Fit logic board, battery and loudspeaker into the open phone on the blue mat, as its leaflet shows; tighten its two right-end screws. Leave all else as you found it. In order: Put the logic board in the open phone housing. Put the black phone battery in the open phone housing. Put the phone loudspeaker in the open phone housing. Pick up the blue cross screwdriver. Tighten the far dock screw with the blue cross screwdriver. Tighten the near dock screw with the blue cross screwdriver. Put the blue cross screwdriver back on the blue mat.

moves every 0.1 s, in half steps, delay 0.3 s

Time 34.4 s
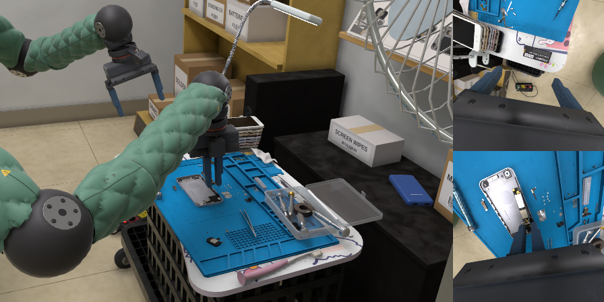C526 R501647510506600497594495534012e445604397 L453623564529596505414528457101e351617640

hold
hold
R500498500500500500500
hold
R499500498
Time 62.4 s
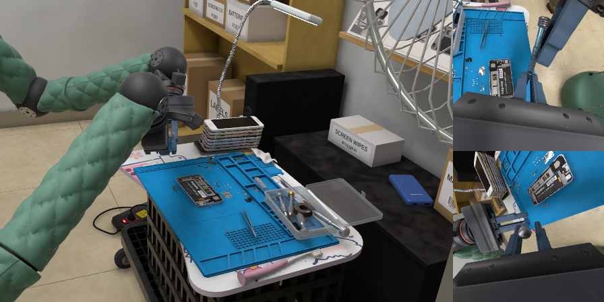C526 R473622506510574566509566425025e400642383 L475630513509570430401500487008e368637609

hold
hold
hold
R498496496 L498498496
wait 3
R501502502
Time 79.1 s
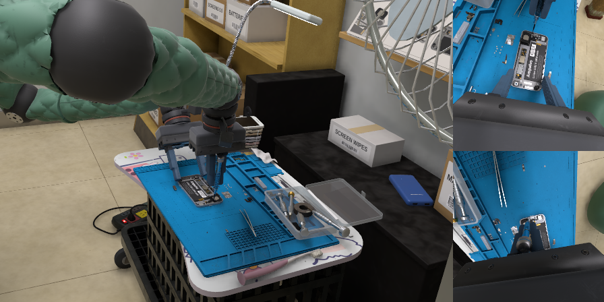C526 R502641501500600499407500463010e465539389 L488651525530574440410499455056e359641607

R500488500
hold
hold
R499496498
hold
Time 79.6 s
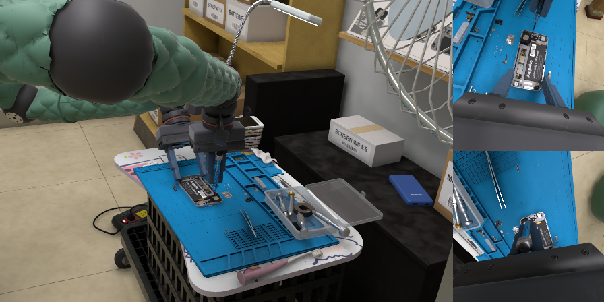C526 R502640501500600500405500469010e465539389 L488651525530574440410499455056e359641607

R499496498500496500500
R499498498500474500500e501502506
R499498498500450500500
R500496500500424500500e501502506
R500498500500402500500
R500498500500392500500e501500506
R500498500500390500500
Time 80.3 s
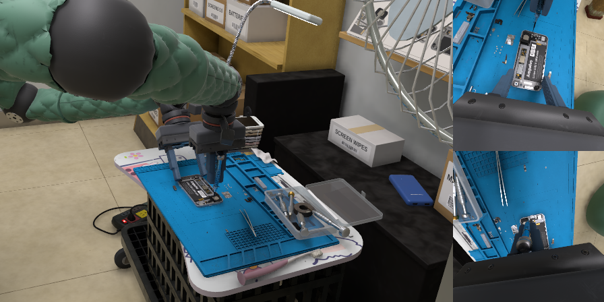C526 R502640501500600500410500457010e465538389 L488651525530574440410499455056e359641607

R501496502500390500500e502502512
R498498501500394500500
R498496501500392500500e502502508
R498498501500390500500
R499496503500392500500e502502512
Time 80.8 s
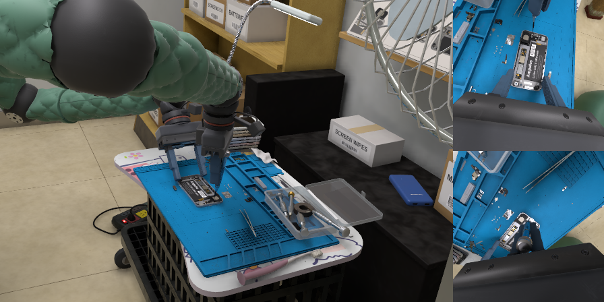C526 R502640501500600500490500400010e465536390 L488651525530574440410499455056e359641607

R498494501500392500500
R497496499501392497500e502504508
R497502499501394497500 Le508506498
R498498501500392500500
R496494502500392500500
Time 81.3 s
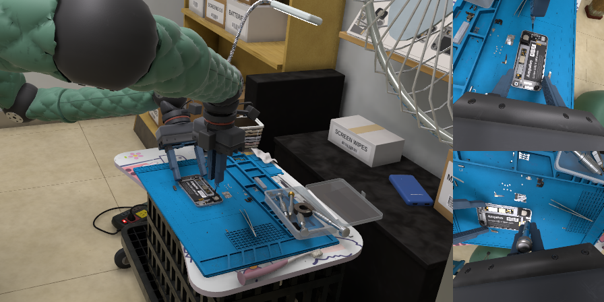C526 R502639502500600500580500440010e466535391 L488651525530574440410500455056e359641607

R495498498500392500500e501506506
R496496497499392498500
R497496499499392498500e501502506
R496498497500394500500
R498496496500392500500e501502506
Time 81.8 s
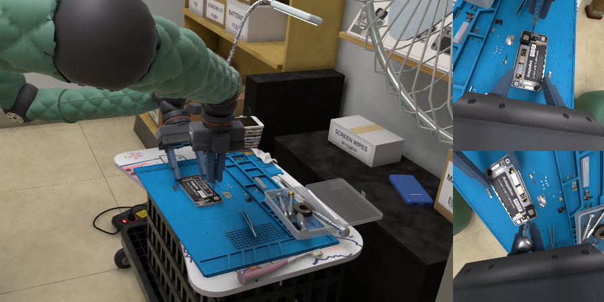C526 R501640502500600500594500535010e466535391 L488651525530574440410499455056e360641607

R498498496500392500500
R499496498502390499500e501504506
R495500496500390500500
R498498496500392500500e501508506
R498500496500394500500
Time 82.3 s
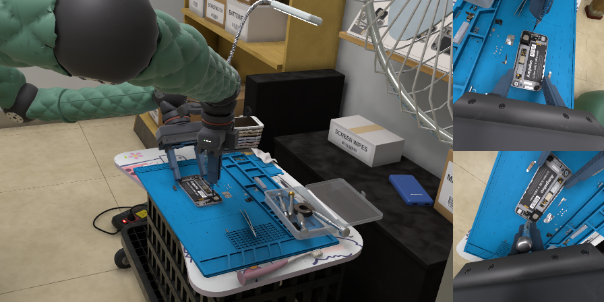C526 R501639502500600500521500598010e466533391 L488651525530574440410499455056e359641607

R501500497502408499500e502506508
R501502497502428499500
R499500498500458500500
R498500496500484500500
R497502499
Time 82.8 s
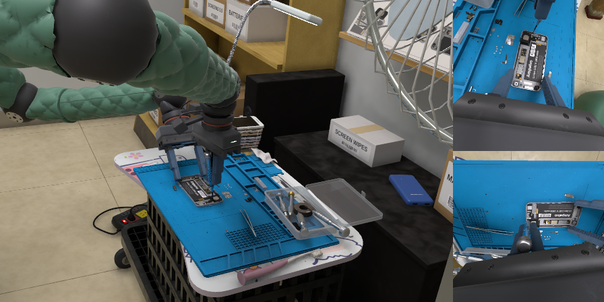C526 R501640501500600500431500573010e466533391 L488651525530574440410499455056e359641607

hold
R497500499500514500500
R499500498500532500500
R497500499500554500500e501508506
R497500499500572500500
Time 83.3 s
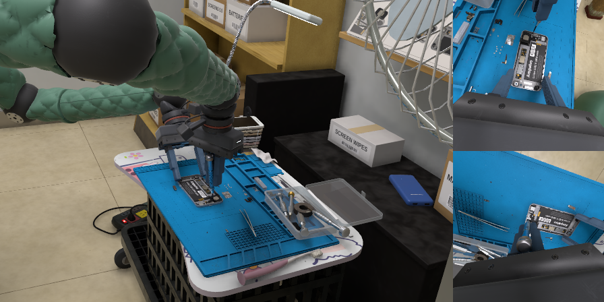C526 R501641501500600500419500558010e466534391 L488651525530574440410499455056e360641607

R497498499500580500500e501510506
R498498501500584500500
R500500500498584501500e502510512
R500500500501584502500
R500498500500584500500e500514504
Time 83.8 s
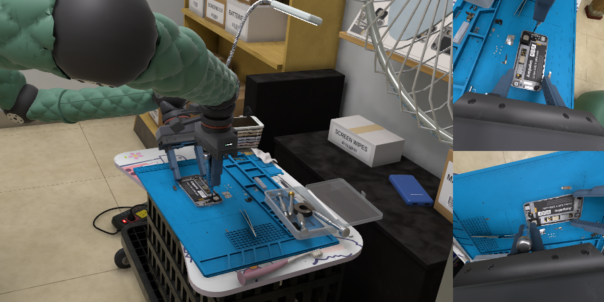C526 R501641501500600501459500591010e466534391 L488651525530574439410499455056e360642607

R499498498500584500500e501510506
R500498500500582500500
R500498500500582500500e501510506
R500498500500582500500
R500498500501584502500e501510506
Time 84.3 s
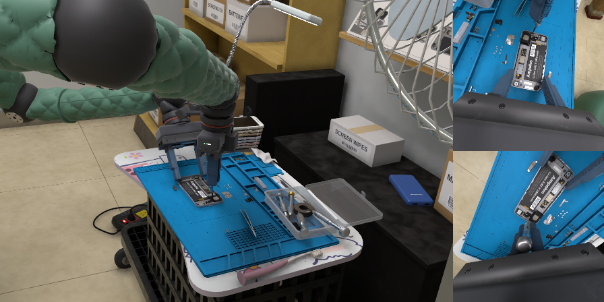C526 R501641502500600500536500593010e466535391 L488651525530574439410499455056e360641607

R500498500501584502500
R500498500500580500500
R499498498500568500500e501510506
R499498498501550502500
R499500498501528502500
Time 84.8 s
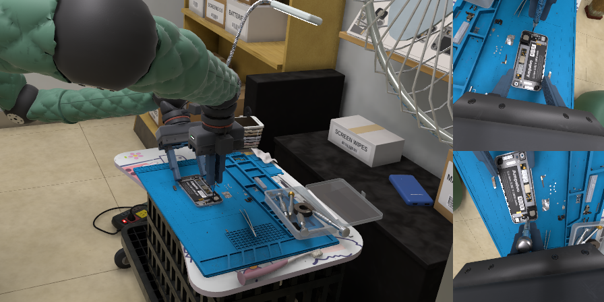C526 R501641502500600500591500541010e466536391 L488651525530574439410499455056e360642607

R500500500500510500500
hold
hold
hold
R499498498500516500500
